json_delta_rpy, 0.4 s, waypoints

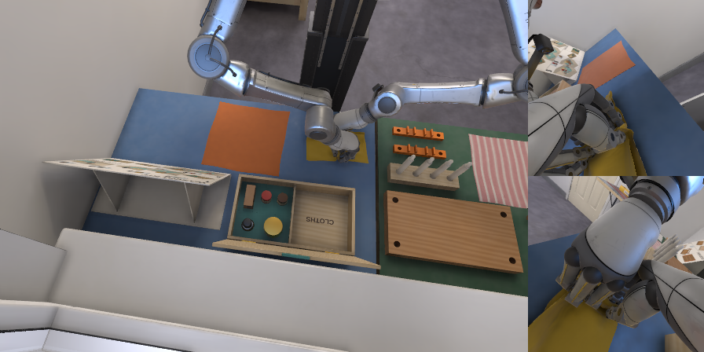R 405 48 18, 0 0 -100, -18 98 0, 0, tips 16 38 135, 25 55 136, 7 55 135, -11 52 132. L 331 33 17, 1 0 -100, -18 98 0, 1, tips 17 -39 134, 25 -58 135, 6 -55 135, -11 -53 132. Base. Camera 941 -139 926, -41 -6 -91, -15 99 1

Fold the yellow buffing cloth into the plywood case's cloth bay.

{"right": {"position": {"x": 0.0, "y": 0.0, "z": 38.0}, "rotation": {"roll": -0.3, "pitch": 0.2, "yaw": -0.3}, "thumb": {"thumb_x": 1.8, "thumb_y": 14.1, "thumb_z": -4.4}, "index": {"index_x": -1.6, "index_y": -7.4, "index_z": -2.7}, "middle": {"middle_x": -0.2, "middle_y": -2.3, "middle_z": 0.0}, "ring": {"ring_x": 0.0, "ring_y": 0.4, "ring_z": 0.0}}, "left": {"position": {"x": -0.3, "y": 2.0, "z": 40.0}, "rotation": {"roll": 0.1, "pitch": 0.1, "yaw": 0.2}, "grip": 0.00, "thumb": {"thumb_x": 0.9, "thumb_y": -11.5, "thumb_z": -3.5}, "index": {"index_x": -0.9, "index_y": 4.0, "index_z": -1.1}, "middle": {"middle_x": 0.3, "middle_y": 3.0, "middle_z": -1.2}, "ring": {"ring_x": 0.1, "ring_y": 1.5, "ring_z": -0.5}}, "base": {"forward": 0.3, "left": -0.1, "turn_left": 0.0}}
